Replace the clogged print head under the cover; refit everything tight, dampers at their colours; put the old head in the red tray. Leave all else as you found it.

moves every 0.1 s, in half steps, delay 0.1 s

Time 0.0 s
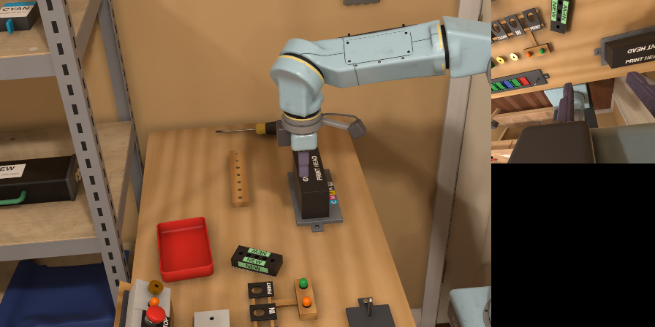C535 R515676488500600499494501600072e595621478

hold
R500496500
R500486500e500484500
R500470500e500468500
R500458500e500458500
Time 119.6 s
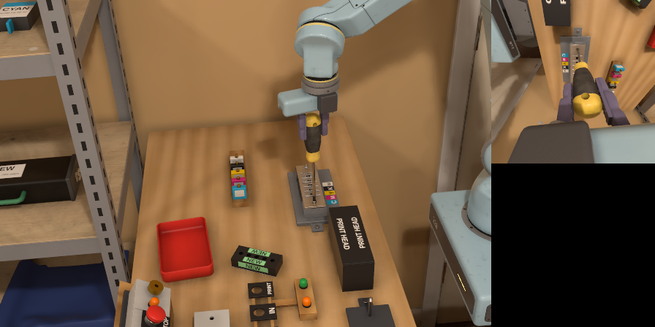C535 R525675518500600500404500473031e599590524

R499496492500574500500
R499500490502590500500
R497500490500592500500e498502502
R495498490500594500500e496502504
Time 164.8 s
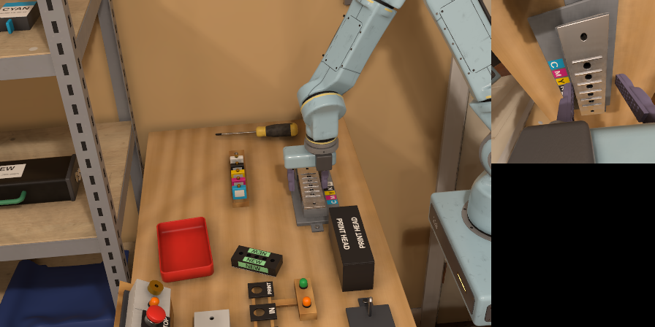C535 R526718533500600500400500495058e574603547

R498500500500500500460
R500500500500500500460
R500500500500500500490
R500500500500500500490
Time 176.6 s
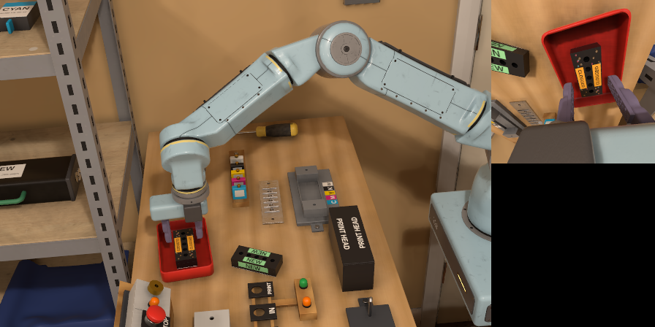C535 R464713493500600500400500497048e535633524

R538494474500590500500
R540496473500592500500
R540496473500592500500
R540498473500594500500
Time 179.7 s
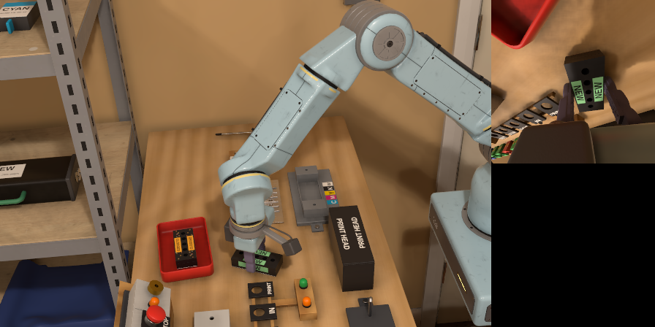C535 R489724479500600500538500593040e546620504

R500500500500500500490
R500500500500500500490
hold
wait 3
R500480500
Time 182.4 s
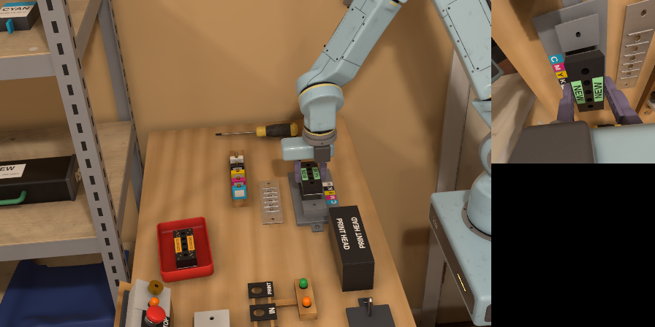C535 R526713534500600500400500495040e578601546

hold
hold
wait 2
R500506500508500499500
R500512498514500501500
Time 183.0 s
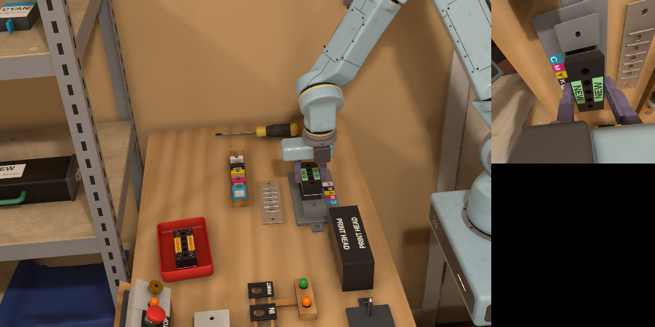C535 R526714534500600502400500495040e577601545

R500512496510500501500
R500510500
R500506500
R500504496
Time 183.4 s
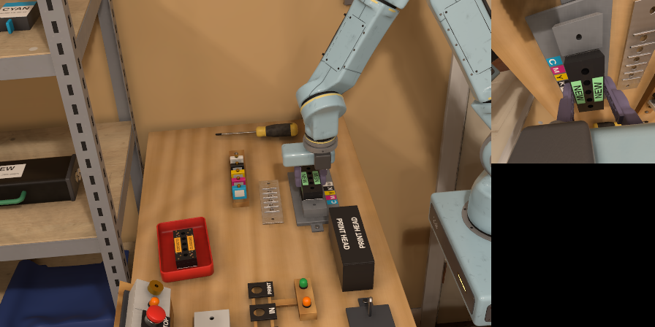C535 R525716533500600507400500495040e574602543

R500506496498498504500
R500510496497498508500
R500512498493500510500
R500514498489500513500
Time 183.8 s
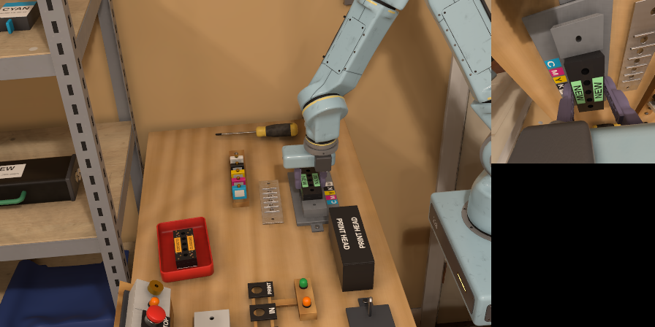C535 R525718533496600506400496495040e575602543

R500514498489500511500
R502510500
R502506500
R504502500
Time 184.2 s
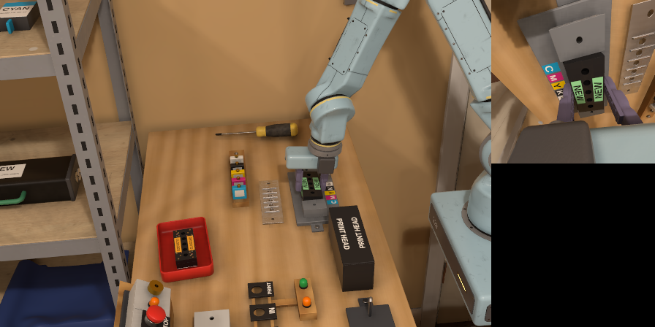C535 R525720533490599500401490495040e575602546

R504502500500498494500
R500504500501500488500
R500506498501502484500
R500504498499500488500
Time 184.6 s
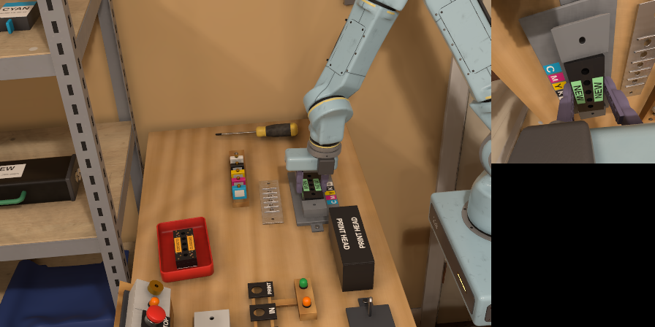C535 R526721533496600500400496495040e572604547

R500504498500500494500
R500502498500500498500
hold
hold
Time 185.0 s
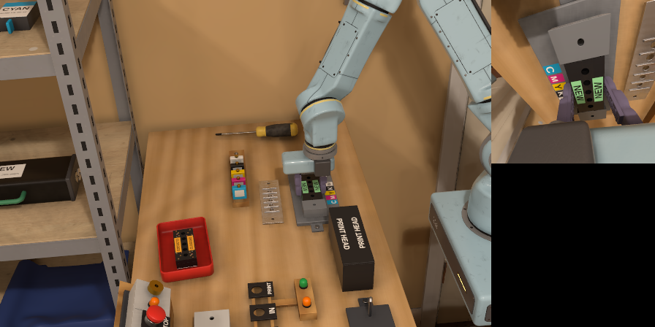C535 R526721533500600500400500495040e571605548

R500502500500500500512
hold
hold
hold
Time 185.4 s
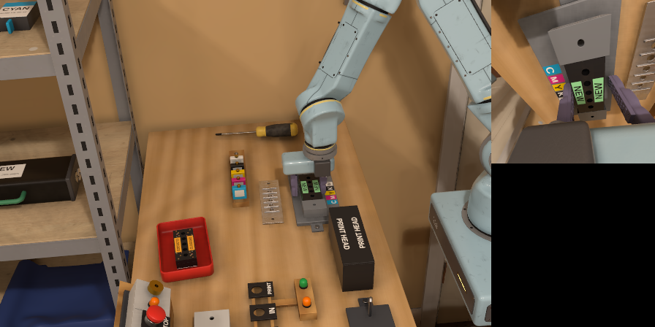C535 R526722533500600500400500495052e571605548

hold
R504498500
R506494500
R504484500
R500474500
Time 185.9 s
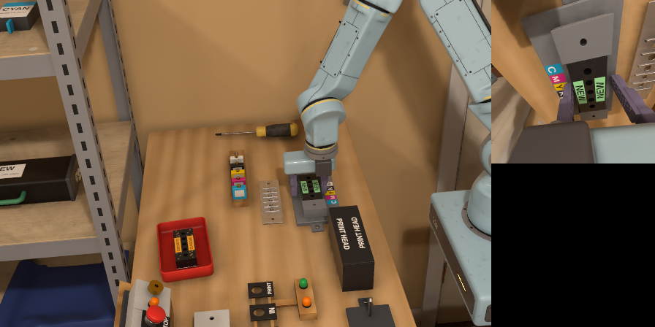C535 R526720533500600500400500495052e573604547

R496462500
R488456501
R458468499
R426484497500500500506
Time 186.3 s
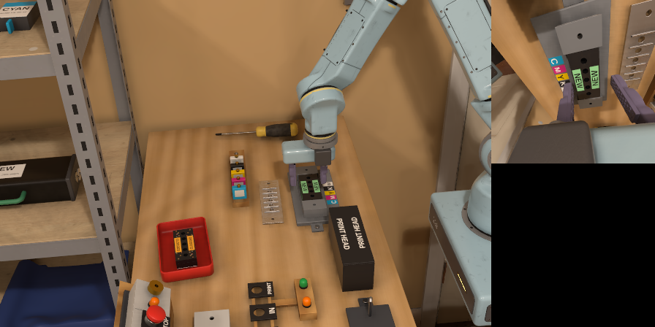C535 R522712533500600500400500495052e576602547

R416498495
R426504497
R452512497500500500500
R478516499
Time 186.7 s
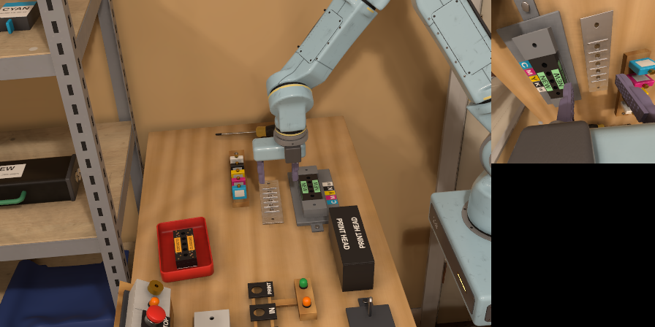C535 R508712532500600500400500495058e566608548

R496510500
hold
hold
hold
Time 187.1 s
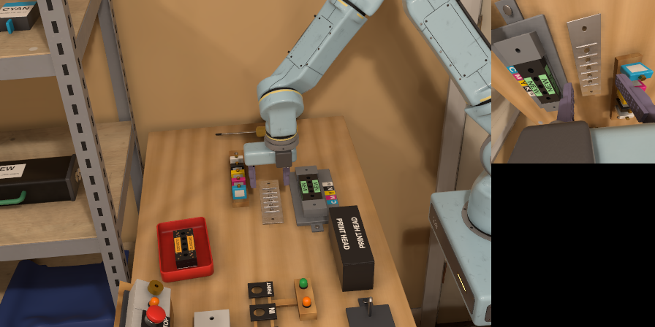C535 R506714532500600500400500495058e565609548

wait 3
R500524500
R500546500
R498554498
R498546500
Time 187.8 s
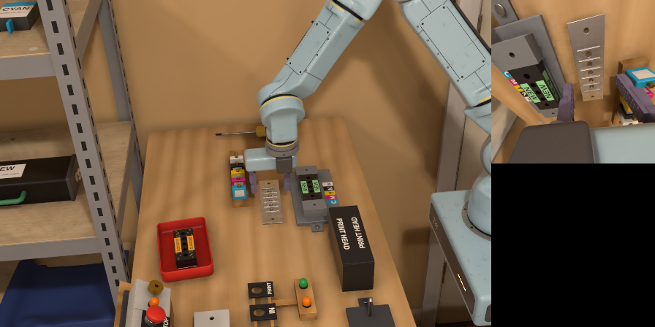C535 R506720532500600500400500495058e560613549

R494530500
R490514501
R492504499
R496504498500500500460
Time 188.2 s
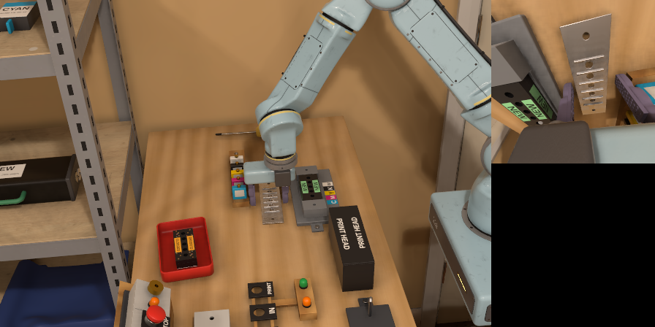C535 R505726532500600500400500495058e557615549

R498504500500500500460
R498504500500500500460
R498504500500500500460
R498504500500500500490
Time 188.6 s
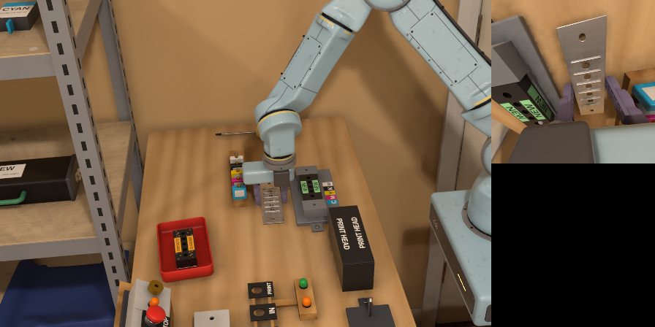C535 R505726532500600500400500495044e557615549

R498504500500500500490
R500504500500500500490
hold
hold
